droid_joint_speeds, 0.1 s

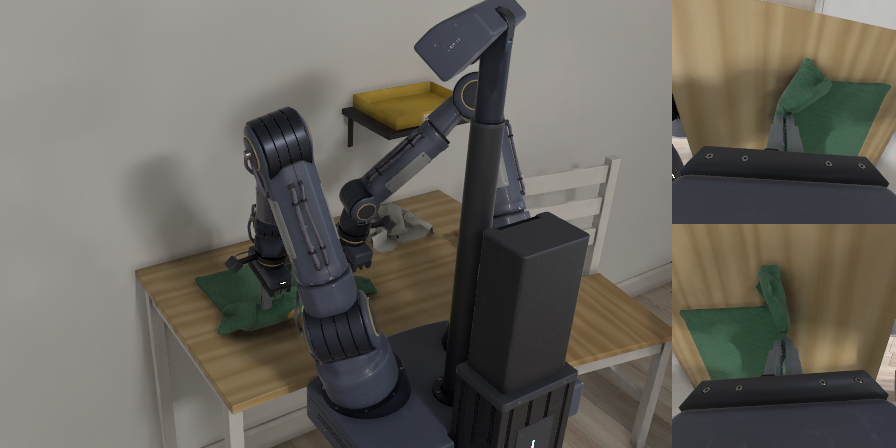R joints -25 35 18 118 -54 44 -8, 376 -1 89, 24 0 -97, -97 -1 -24, 4. L joints -28 16 -23 130 -35 28 -56, 376 193 89, 23 0 -97, 97 0 23, 2. Torso joints 437. Base. Camera -840 767 985, 75 -46 -47, -52 -86 2

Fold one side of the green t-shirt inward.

[-0.24, 0.01, -0.11, 0.38, -0.44, -0.26, 0.33, 0.94, -0.11, -0.05, -0.18, 0.41, -0.53, -0.44, 0.18, 1.00, 0.000, 0.000, 0.000, 0.00]
